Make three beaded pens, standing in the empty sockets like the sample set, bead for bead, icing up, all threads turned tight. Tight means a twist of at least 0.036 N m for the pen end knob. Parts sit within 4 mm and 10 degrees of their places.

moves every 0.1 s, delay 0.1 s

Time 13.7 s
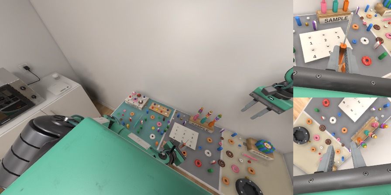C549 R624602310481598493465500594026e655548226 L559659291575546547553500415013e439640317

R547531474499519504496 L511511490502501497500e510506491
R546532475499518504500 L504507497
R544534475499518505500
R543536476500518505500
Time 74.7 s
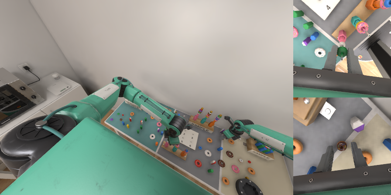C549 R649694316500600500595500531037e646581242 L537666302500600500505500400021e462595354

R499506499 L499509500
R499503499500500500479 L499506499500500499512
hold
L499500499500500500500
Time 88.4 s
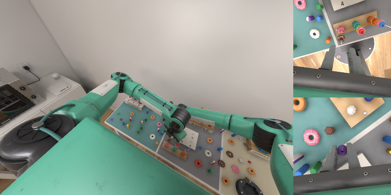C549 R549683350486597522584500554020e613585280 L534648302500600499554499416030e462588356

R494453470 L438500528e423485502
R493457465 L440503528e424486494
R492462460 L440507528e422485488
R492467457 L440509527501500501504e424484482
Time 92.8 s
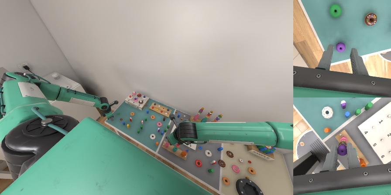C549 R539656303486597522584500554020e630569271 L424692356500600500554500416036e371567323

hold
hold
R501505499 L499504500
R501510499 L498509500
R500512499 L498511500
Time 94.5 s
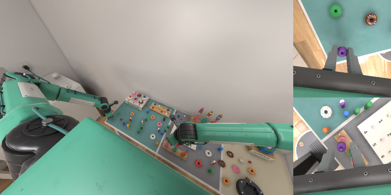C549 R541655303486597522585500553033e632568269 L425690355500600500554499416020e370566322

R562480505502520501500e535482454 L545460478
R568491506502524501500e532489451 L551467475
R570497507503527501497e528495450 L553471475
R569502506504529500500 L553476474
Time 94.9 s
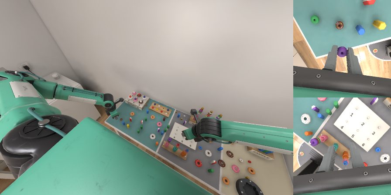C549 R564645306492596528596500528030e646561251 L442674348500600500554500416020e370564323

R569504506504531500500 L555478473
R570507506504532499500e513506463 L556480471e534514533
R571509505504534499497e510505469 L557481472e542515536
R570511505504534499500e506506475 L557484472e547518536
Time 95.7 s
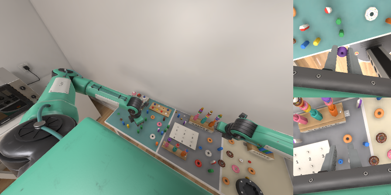C549 R625654312526592530576500435024e656566223 L491658324500600500554500416020e408579351

R566520503503531497500e498512504 L557489471e571517520
R565521503502529497500e496513509 L557490471e572516515
R563524502501527497500e495515513 L557492472e573514509
R561527503501524497500e493517518 L558492471e573513503
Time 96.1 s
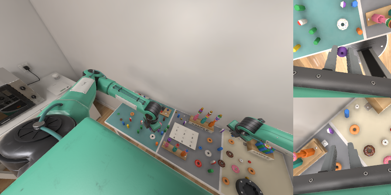C549 R649662313538590520546500411024e655570224 L511654315499600500554500416020e430585356

R555530503501521497500e491519520 L557492472e570511498
R544531502501515497500e490520520 L557494472e569510493
R532530502501509498500 L556496472e567508488
R517524501 L556497472e563506484
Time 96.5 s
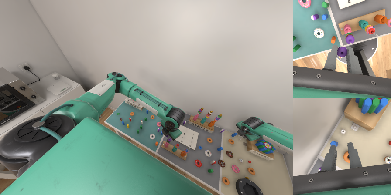C549 R673674314546589507517500401024e652577230 L536651303499600500554500416020e460589356

R506516501 L553498473
R501508500 L545500476
L536503481
L524505488
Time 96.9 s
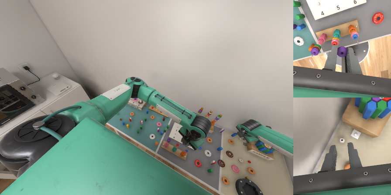C549 R678683314547588507514500401024e649582233 L560651291499600500554500416020e488593347

L514506493
L505504497
R498498500
hold
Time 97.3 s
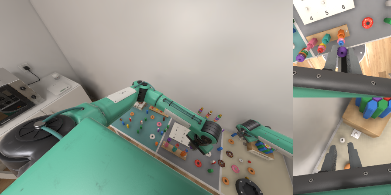C549 R678683314547588507514500401024e649582234 L566653289500600500554500416020e491594345

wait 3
R498498500 L498500500
R497498500 L497500500
hold
R498498500 L498499500
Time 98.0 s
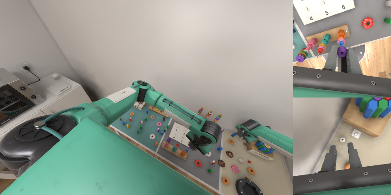C549 R678683314547588507514500401024e649581234 L565654289500600500554500416020e491594345

hold
hold
L498500499
L496501498
L495502497
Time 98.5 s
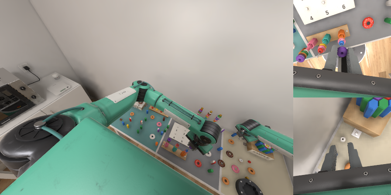C549 R677682315547588507514500401024e649581234 L565654289500600500554500416020e491594345

L494502497
L495503497
L497504498
L498505499
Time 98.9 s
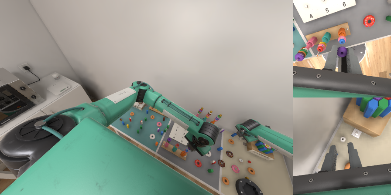C549 R677682315547588507514500401024e649581234 L564656288500600500554500416020e490595345

L499505500
L499505500
hold
L498501499
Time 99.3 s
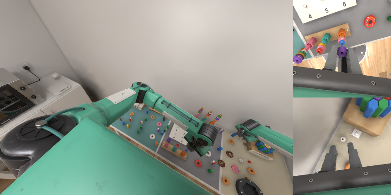C549 R677682315547588507514500401024e649581234 L564658288500600500554500416020e490596344

hold
hold
R502504500
R505511500
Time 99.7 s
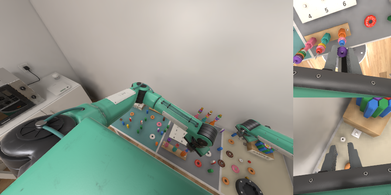C549 R678683315547588507514500401024e649581234 L563658288500600500554500416020e490597344

R507517500 L499499500
R509518500500501500500 L499500500
R508517500 L499507500
R507514501 L498514499e500504498
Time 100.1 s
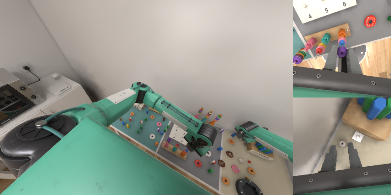C549 R682691315546588506513500401024e646587237 L564659288500600500554500416020e489597344

R505511501 L498517499
R504508501 L499516500
R503505500 L499512500
R501504499500500500485 L498507499500500500513
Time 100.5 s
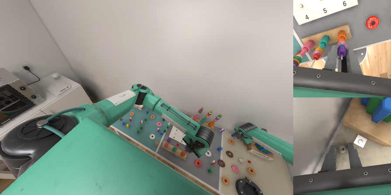C549 R684695315546588506513500401024e645590239 L564665288500600500554500416020e489599343

L498503499
hold
hold
R499497500 L499497500
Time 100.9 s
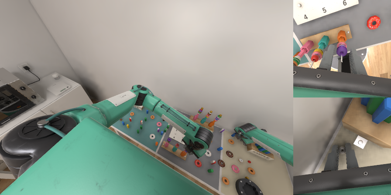C549 R684696315546588506513500401015e644590239 L563667288500600500554500416033e489600343

R498489500500500500493 L499489500
R496477499 L497478501
R487463496500499500500 L491465504
R476454493500498500500 L482457508
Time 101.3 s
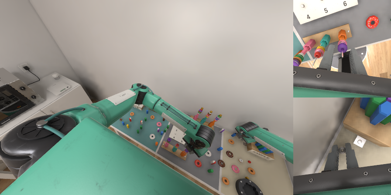C549 R683690315546588506514500401015e645588237 L563661288500600500554500416033e489598343

R461454490500497500500e514472481 L466461518e470477524
R449457488500496500500 L451472527e452479527
R441464487499495500500 L442484532e439484525
R439469486499495500500 L440492533500500500503
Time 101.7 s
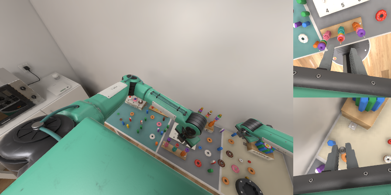C549 R667672311546588509519501402015e652576229 L548647297500600500554500416033e477590352

R437475485499495500500 L440498533
R436478485500495500500 L441501533
R435481484500495500500e499497506 L441505533
R435483484499495500500e497498512 L441508533e424486497
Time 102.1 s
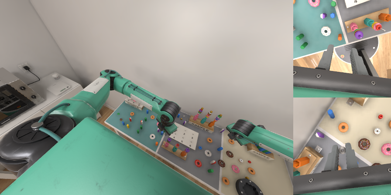C549 R642662305546588513526500403015e654573224 L524646310500600500554499416036e448585358

R433485485499494500500e495502517 L440510533e425485490
R433487485499494500500e493505521 L441512532e427486484
R433488484500494500500e491508527 L442514532e430485478
R433490484500495500500e487510532 L443516532e435485475
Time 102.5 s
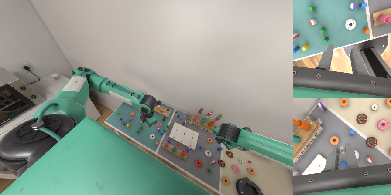C549 R615656299545588516534500406015e653573230 L500651324500600499554499416036e417580354

R433491484500495500500e483513537 L444518532e441486472
R434492484499495501500e479516540 L445520531e448486470
R435493484499496501500e474519542 L446523531e456487471
R438495485500497500500e469522544 L447525530
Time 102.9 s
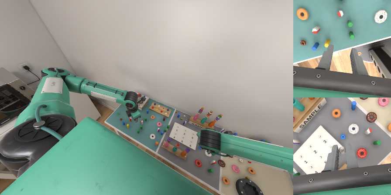C549 R588652293543588519541500409015e647578244 L477659337501600499554499416036e391573342

R444497486500497500500e468522540 L448529529
R454498488e470520532 L450532528
R469500491e477513522 L455536525
R481502493e484502518 L460539522
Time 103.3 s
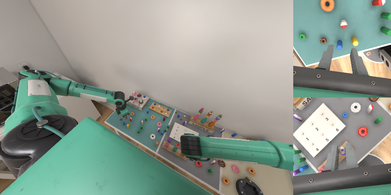C549 R565651288543588520543499410015e632588262 L454674351501600499554499416036e378569330

R491502496 L470539517
L479537511
L490529505
L497519502
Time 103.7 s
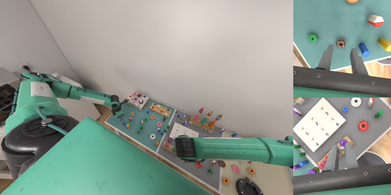C549 R563652287542588520543500410015e630587265 L444689356500600499554499416036e378573330

L500509500
hold
hold
hold
hold
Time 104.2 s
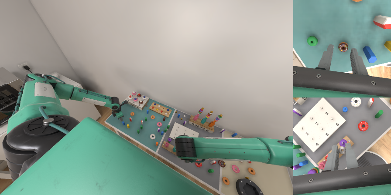C549 R563652287542588520543500410015e630587265 L444692356500600500554499416036e379574331

hold
R502500498 L502498498
L503498497
hold
hold
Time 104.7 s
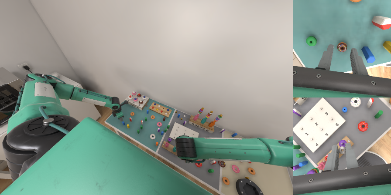C549 R563652287542588520543500410015e630587265 L444692356500600500554499416036e379574331

hold
R501500499
R503501500
R505501501
R506501501
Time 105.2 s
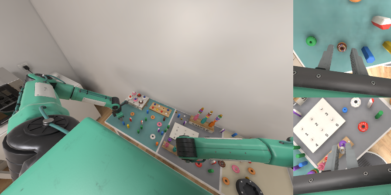C549 R564652287542588520543500410015e631587264 L444692356500600500554499416036e379574331

R506501501
R505502501
R504502501
R503503501501500500500
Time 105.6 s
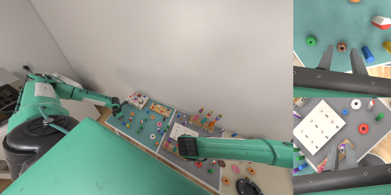C549 R566653288542588520543499410015e632587263 L444692356500600500554499416036e379574331

R502504500
R500505498
R500506498
R500504498
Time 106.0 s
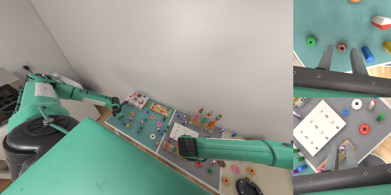C549 R566655288542588521543500410015e632587262 L444692356500600500554499416036e379574331

hold
R500500499
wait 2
R501505499 L500504499
R501510498 L500509499501500500500
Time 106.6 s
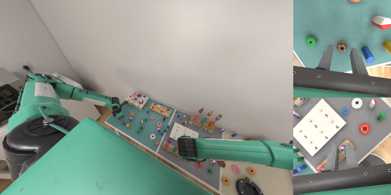C549 R566656288542588521543500410015e632588262 L444692356500600500554499416036e379574331

R500512498 L500511499
R499510498 L500509499
R500507499 L500506499
R500505499500500501512 L500503499500500500480
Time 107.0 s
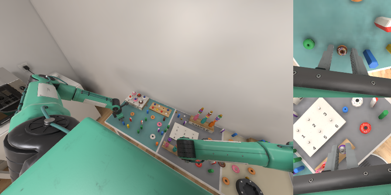C549 R566661288542588521543500410015e631591261 L444696356500600500554500416036e381576332

L500501499
R501500498500500500500
hold
R500498499 L501498498
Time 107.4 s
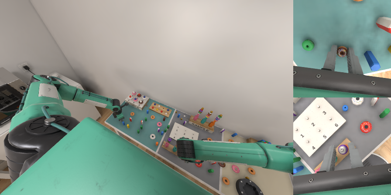C549 R566662288542588520543500410027e631591261 L444697356500600500554500416022e381577332

R501490499e502491503 L501489498500500500491
R506483498 L503478498
R526485496499500501500 L511463493
R546493494498499503500 L521454487
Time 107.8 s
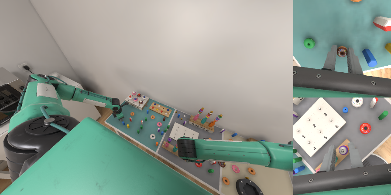C549 R567658288542588521544500410027e633588261 L444693356500600500554500416022e380575331

R562500493498499505500e545470442 L534452479e502490503
R566503491498498506503e541469434 L545456474
R567505492497498507500e534471431 L551462471
R566506493496498508500e526474432 L552468470
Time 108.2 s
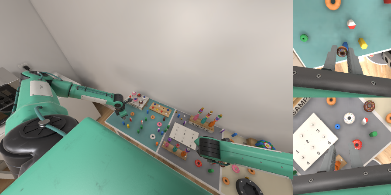C549 R589658286536591518545500411028e649577240 L457675349500600501554500416022e379571332

R566508493496497508500e518477437 L554473469500500500500
R565509492496497508500e512480444 L555476468
R565510491495497509500 L557478468
R564512492495498509500 L557481467
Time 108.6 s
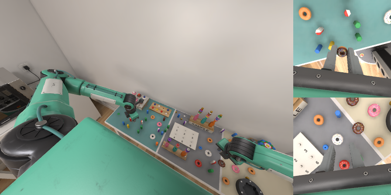C549 R617661284525596514548500412030e658567213 L479663337500600501554500416022e392575342

R564514493495498508500 L558483467
R563516493495497508500 L558485467e569515524
R562519492496497508500 L558486467e573513520
R561522492496497507500 L558488467e574513514
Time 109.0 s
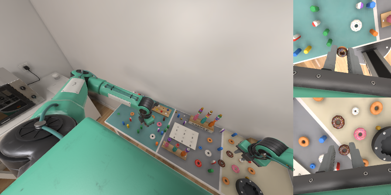C549 R643667281512599507551500414030e658565201 L503656324500600501554501416022e417583354

R558528493496498506500 L558490466e575515507
R552531495497498505500 L557491466e574513501
R540535495497498503500 L557493467e573512495
R527533497498499502500 L555496468e568510490
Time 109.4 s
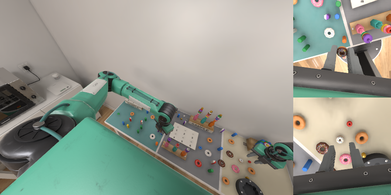C549 R667679278502600502553501415030e657568203 L528652310499600501554501416022e448588357

R513528498 L549499471e559509487
R504518499 L539502477e545508487
R499509499 L526505484e530507489
L514507491e516506493
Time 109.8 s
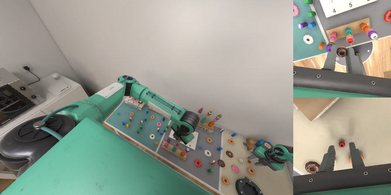C549 R675691277499600500554500416030e655575209 L548651299499600501554501416022e473592353

L505505496
hold
hold
hold
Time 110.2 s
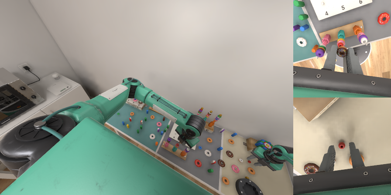C549 R675692277500600500554500416030e656575210 L553654296500600501554501416022e477594351

hold
R498498499
R497498500 L497499500
R497498500
R497498500 L497499500
hold
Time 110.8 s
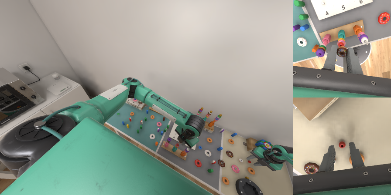C549 R675692277500600500554500416030e656575210 L552653296500600501554501416022e477593351

hold
L499500500
L497501499
L495502498
L494502497
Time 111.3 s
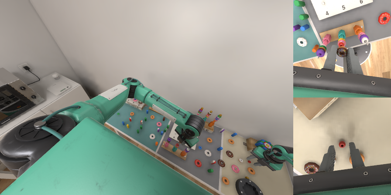C549 R675692277500600500554500416030e656575210 L552654296500600501554501416022e477594351

L494502497499499500500
L496503498
L498505499
L499506500
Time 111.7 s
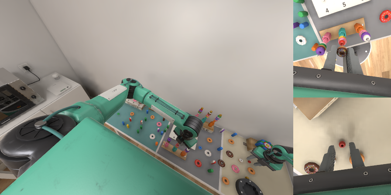C549 R675692277500600500554500416030e656575210 L550655296500600500555500416022e475595351

L499505500
L498504500
hold
hold
